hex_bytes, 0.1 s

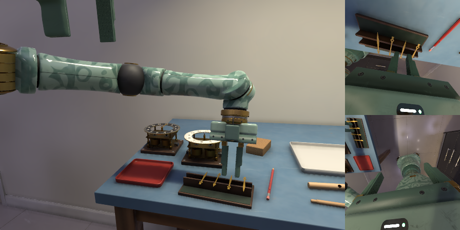R -96 -30 287, 0 100 0, -12 0 -99, 110. L 135 290 540, -12 94 -32, 94 1 -34, 20. Camera 352, -1 25 97, 100 4 0

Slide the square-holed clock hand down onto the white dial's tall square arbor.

80080080080080080000080C7FD82F80680080ED05
